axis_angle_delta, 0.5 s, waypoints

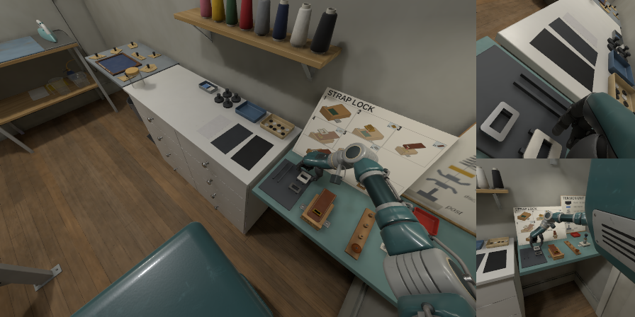R 573 168 37, 0 2 -100, -12 99 2, 26, tips 16 18 124, 15 75 125, 7 44 74, -10 40 65, -21 39 59. Base. Camera 105 55 655, 41 46 -79, 75 -66 0

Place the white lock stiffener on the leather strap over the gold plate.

position: 0.0 0.1 -1.5; rotation: -0.07 -0.98 0.19 0.1; gripper: 2.7; thumb: 0.0 0.1 0.0; index: 0.0 0.0 0.0; middle: -0.1 0.0 0.0; ring: 0.0 0.0 0.1; little: 0.0 0.0 0.0
base: 0.0 0.0 0.0
